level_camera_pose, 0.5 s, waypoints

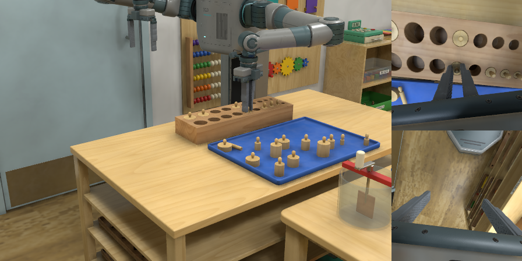R -242 414 2172, 0 100 0, 76 0 -66, 128. L 193 588 1799, 0 100 0, 67 0 75, 18. Base. Camera 1432, 0 35 94, 100 1 0
R440604793500600500576500434128 L548647700500600500567500575018 B500500500

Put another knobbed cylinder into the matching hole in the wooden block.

L553632694500600500567500575034
